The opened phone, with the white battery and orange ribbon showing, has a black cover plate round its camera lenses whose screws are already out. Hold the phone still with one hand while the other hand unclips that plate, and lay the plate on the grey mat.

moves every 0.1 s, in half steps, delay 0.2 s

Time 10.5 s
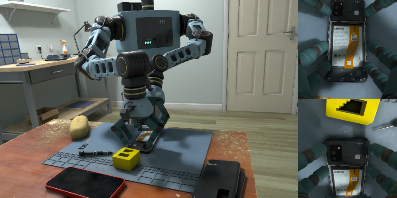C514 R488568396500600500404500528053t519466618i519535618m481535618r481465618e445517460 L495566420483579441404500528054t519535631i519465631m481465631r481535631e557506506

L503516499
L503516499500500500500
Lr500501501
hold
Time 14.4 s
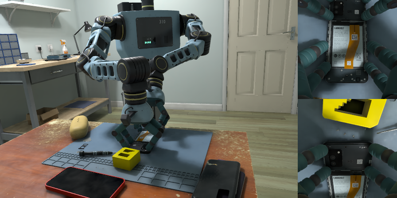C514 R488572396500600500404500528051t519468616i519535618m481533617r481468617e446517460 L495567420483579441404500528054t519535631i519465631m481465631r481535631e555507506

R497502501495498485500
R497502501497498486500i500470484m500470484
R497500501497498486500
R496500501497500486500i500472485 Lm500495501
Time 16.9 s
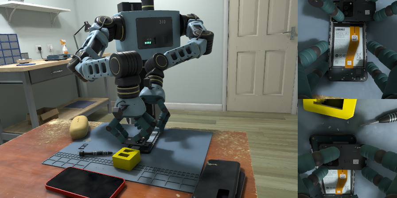C514 R482568401500600500404500528023t519483609i519523615m481528616r481463619e438518461 L495564420483579441404500528054t519535631i519465631m481462631r481538631e558505506

R454510539i500508498m500501496r500510491 L518458556
Ri500504500r500509493
R494502506i500501501m500496495r500508493
Rr500508493
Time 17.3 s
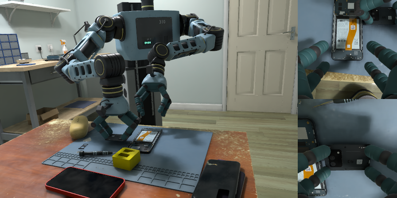C514 R471570409500600499404500528041t519471614i519529613m481533616r481468616e423521469 L498556430483579441404500528054t519535631i519465631m481464631r481536631e569503506

Rm500494494r500509492
Rm500493493
R498500506m500493492r500509491 L504494508
R492504510m500492492r500510491 L507488517
R488508515m500491491 L509480527
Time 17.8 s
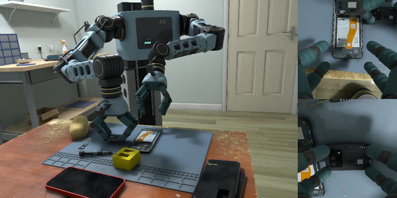C514 R470570410500600500404500528043t519470614i519530614m481534617r481468615e422521469 L498555430483579441404500528054t519535631i519465631m481464631r481535631e570502506

R486512514m500490490r500510490 L510476536
R490512511r500511490 L510474536
R495510507m500489489 L508480531
R499508504m500489488r500512489 L507486522
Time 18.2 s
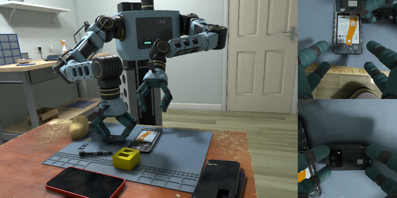C514 R468571411500600500404500528043t519470614i519530614m481534616r481468615e420521470 L499553433483579441404500528054t519535631i519465631m481464631r481535631e573501507

Rm500488488
Rm500488487r500512488
Rr500513488
Rm500487487
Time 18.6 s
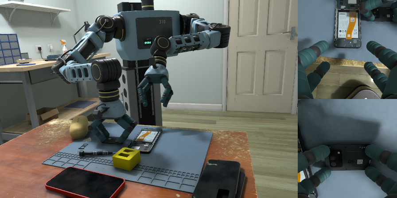C514 R468573412500600500404500528043t519470614i519530614m481534616r481468615e419521471 L500550437483579441404500528054t519535631i519465631m481464631r481535631e577500507

hold
hold
hold
R501498504
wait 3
R501496503t500494505i500508506m500493495r500507496
R501494503t500491506m500494496r500506498
Rt500492506m500495497r500505499
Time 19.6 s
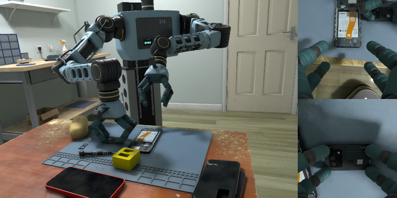C514 R468573412500600500404500528043t519470614i519530614m481534616r481468615e419521471 L500550437483579441404500528054t519535631i519465631m481464631r481535631e577500507

R501494503m500496498r500504499
Rt500499501m500497499r500504500
Rm500498500r500503501
R499496504m500499501r500502501
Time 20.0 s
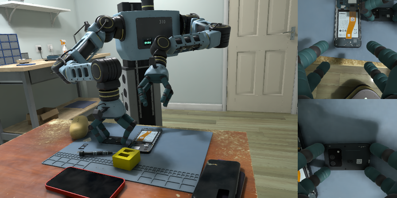C514 R468572412500600500404500528060t519462620i519538620m481533616r481467616e419521471 L501550437483579441404500528054t519535631i519465631m481464631r481535631e577500507

Rm500500502r500501502
R497496503m500501502r500500502
R499494504m500502502r500499502
R499488502m500504502r500496502
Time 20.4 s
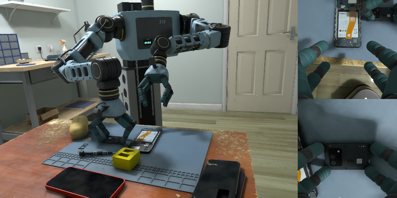C514 R468572412500600500404500528060t519462620i519538620m481533617r481467618e419521471 L500550437483579441404500528054t519535631i519465631m481464631r481535631e577500507

R499482504498498499500m500504502r500495501
R500476506492500499500
R498472512484500498500
R498460518474500497500
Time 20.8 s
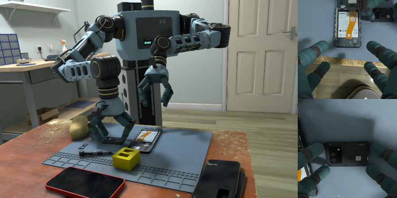C514 R467571412500600500404500528060t519462620i519538620m481536619r481465620e418520471 L501550437483579441404500528054t519535631i519465631m481464631r481535631e577500507

R497450526464500493500
R497444533460500494500
R497442537456500493500
R496442539456500493500
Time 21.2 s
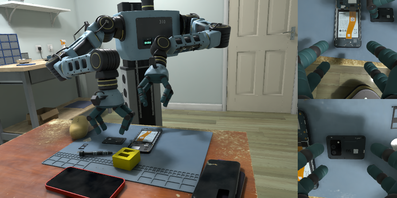C514 R467565414502599487404505527060t519462620i519538620m481538620r481463620e411518474 L500550437483579441404500528054t519535631i519465631m481464631r481535631e577500507

R496444539458498493500e434434540
R498450535462498493500
R500458530468498495500
R500468523476500496500
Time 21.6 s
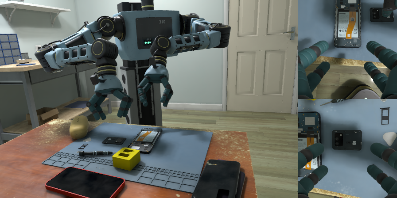C514 R466555419506592462405516525060t519462620i519538620m481538620r481462620e399508481 L500550437483579441404500528054t519535631i519465631m481464631r481535631e577500507

R502478518484500496500
hold
hold
hold
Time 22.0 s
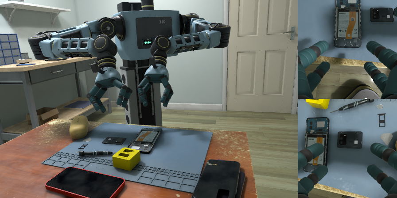C514 R466549423508585447405523521060t519462620i519538620m481538620r481462620e393497485 L501550437483579441404500528054t519535631i519465631m481464631r481535631e577500507

hold
hold
hold
hold
